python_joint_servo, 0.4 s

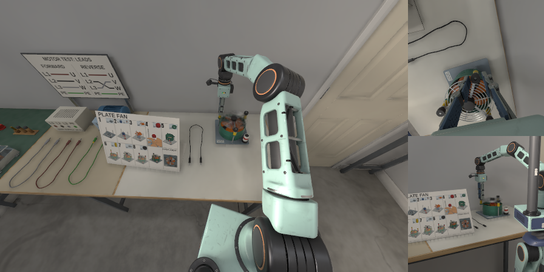R joints -10 59 29 54 -26 72 111, 635 254 151, -1 -1 -100, 97 24 -1, 34. Torso joints 443. Base. Camera -9 158 710, 59 19 -79, 30 -95 0
arm.servo_j([-0.180, 1.038, 0.500, 0.946, -0.450, 1.261, 1.930])
arm.gripper.move(0.034)
torso.move(0.443)
base.move(0.000, 0.000, 0.000)

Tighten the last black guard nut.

arm.servo_j([-0.111, 1.068, 0.666, 0.960, -0.599, 1.282, 1.027])
